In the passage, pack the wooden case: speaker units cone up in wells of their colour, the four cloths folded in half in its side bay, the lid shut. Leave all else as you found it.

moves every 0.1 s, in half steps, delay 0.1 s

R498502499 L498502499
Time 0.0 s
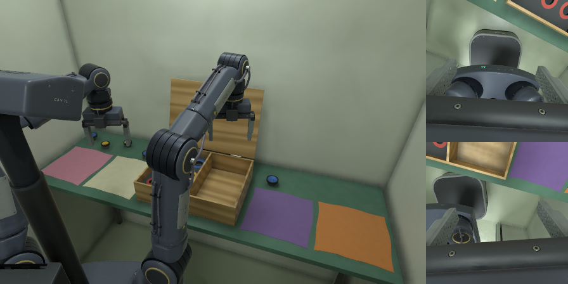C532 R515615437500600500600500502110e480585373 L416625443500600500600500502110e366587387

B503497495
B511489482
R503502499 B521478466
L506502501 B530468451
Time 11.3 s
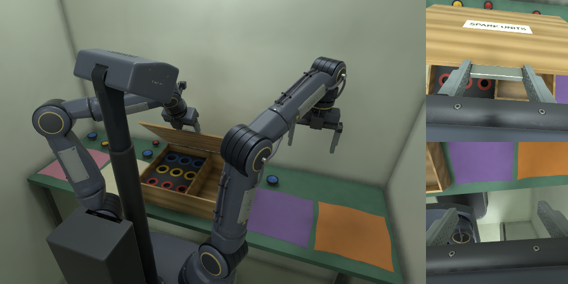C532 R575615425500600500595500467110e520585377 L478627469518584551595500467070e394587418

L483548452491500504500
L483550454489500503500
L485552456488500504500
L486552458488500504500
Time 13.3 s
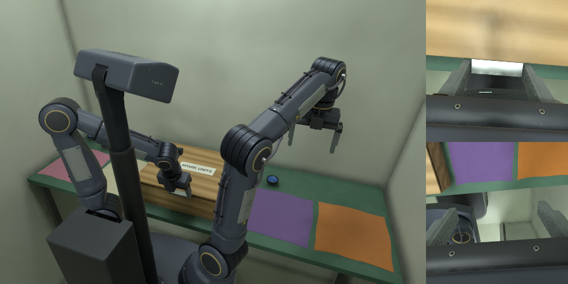C532 R575615425500600500595500467110e520585377 L470682445509596527594500467070e397586419

hold
L499506494
L498510492494498501500
L498512492
L498512492494498501500
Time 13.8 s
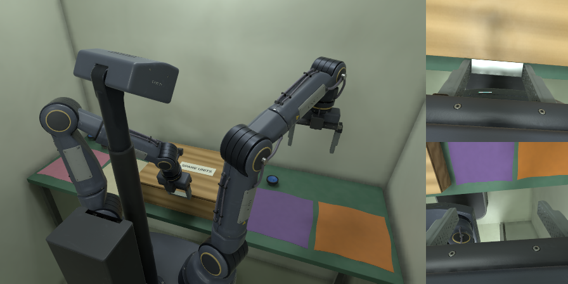C532 R575615425500600500595500467110e520585377 L470683444509596527594500467070e398586419

L500510493
L499498497500500500500
L499498494497500501500
hold
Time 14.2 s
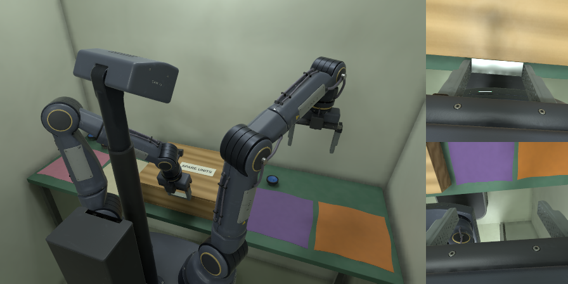C532 R575615425500600500595500467110e520585377 L470683444509596526594500467070e399586419

hold
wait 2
L499502494
L500506493
L500508493
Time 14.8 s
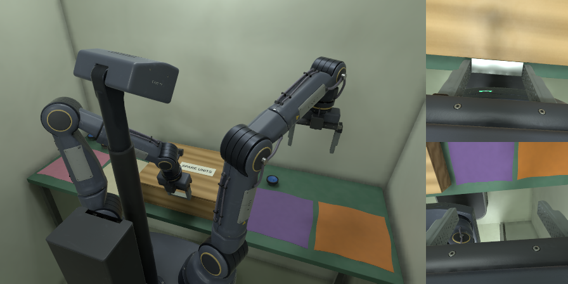C532 R575615425500600500595500467110e520585377 L470683444509596526594500467070e399586419

L499498497500500500500
L500498496497500501500
hold
hold
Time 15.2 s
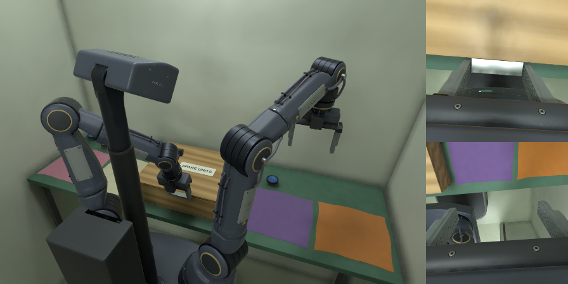C532 R575615425500600500595500467110e520585377 L470683444509596525594500467070e399586419

hold
hold
L499498497500500500500
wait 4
L498504499500500500514
hold
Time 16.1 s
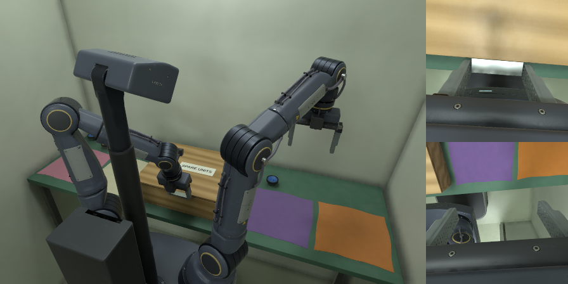C532 R575615425500600500595500467110e520585377 L470683444509596526594500467070e398586419

hold
L500500500
hold
hold
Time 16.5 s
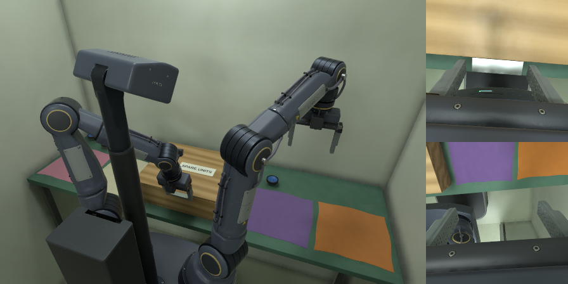C532 R575615425500600500595500467110e520585377 L470683444509596526594500467084e398586419

hold
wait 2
L500502500497500501500
hold
hold
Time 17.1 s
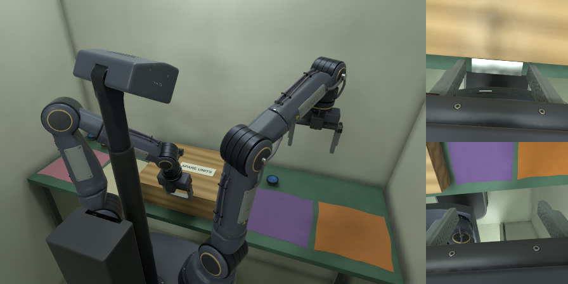C532 R575615425500600500595500467110e520585377 L470683444508597524594500467084e399586419

hold
R491510518500500500460 L499480497
R484522542500500500460 L498456499
R475530562501500498460 L497436512
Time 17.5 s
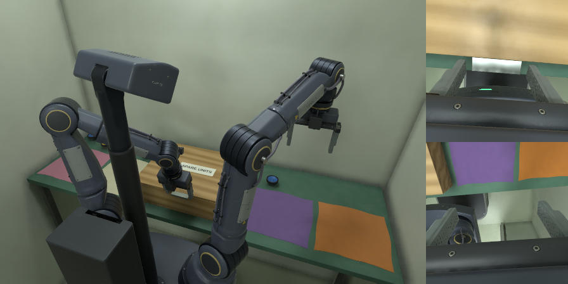C532 R574617428499600500595500467110e520585378 L470680444509597524594500467084e398586419

R471538576 L497432531497498501500
R466542585503500499460 L495452561496498502500
R468542586503500499468 L492482585493500503500
R468540586 L491496598
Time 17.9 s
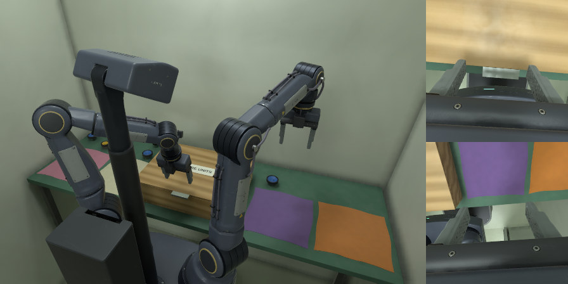C532 R567625444500600500595500467070e516585387 L469668453508597522595500468084e393587418

R468540586503500499500e477516563 L491500598496500502495
R466542585e476520565 L493500599496500502500
R467540583503500499500 L494500597494500501495
R467540583 L491498598
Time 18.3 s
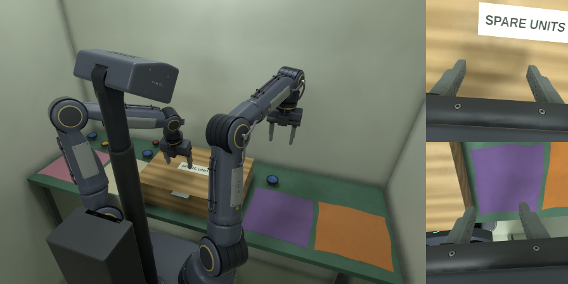C532 R561633462501600501594500467059e511589401 L467668475506598518595500467079e400587423

R467540583503500499500 L490500595496500502495
R466542585 L491500598496498502500
R467542583503500499500 L492500596496498502495
R468542582 L492498596496500502500
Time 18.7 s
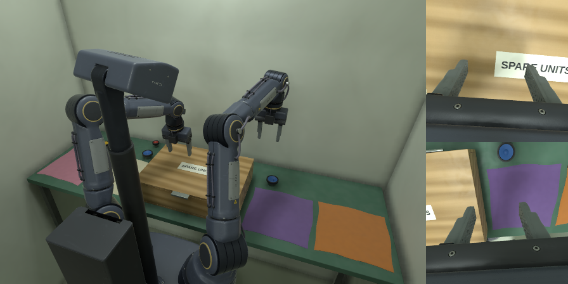C532 R554642481501600502594500467059e509595415 L466667496505599514595500468075e409588432

R467540583503500499500 L492498596496500502495
R469542584503500499500 L492498596494500501500
R468540582e502554562 L492498596494500501495
R467542583503500499500e505560564 L491498598497500501497
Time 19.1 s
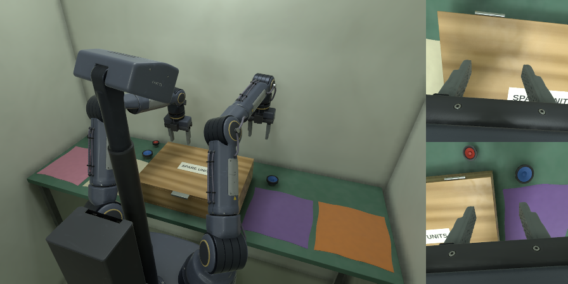C532 R547650499501600503594500467059e509604428 L464667516503599510595500468069e418593445

R467544583 L492500596497500501500
R471552574 L493500595496500502500
R475564562503500499500 L494508593496500502500
R485580540 L493534576497500501500
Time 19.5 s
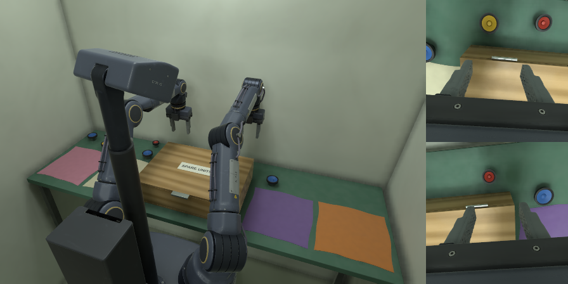C532 R540663517502600504594499467059e512621443 L463667540502600505595500468066e429610466

R493588519 L494562555
R498586503502500501500 L499576528500500500500
R498582499 L499578509
R499564497e480512506 L501564498
